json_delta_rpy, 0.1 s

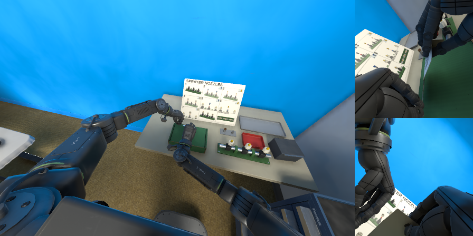R 571 50 159, 85 -5 -52, 52 -9 85, 0, tips 11 34 104, 17 42 105, 3 44 106, -11 40 101, -23 40 92. L 615 116 119, -1 -12 -99, -49 86 -10, 0, tips 12 -35 104, 18 -42 105, 4 -42 105, -11 -42 102, -23 -44 92. Base. Camera 132 19 701, 66 15 -73, 22 -98 0

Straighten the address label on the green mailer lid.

{"right": {"position": {"x": -3.1, "y": 0.0, "z": -5.4}}, "left": {"position": {"x": 0.9, "y": -6.8, "z": 0.7}}}
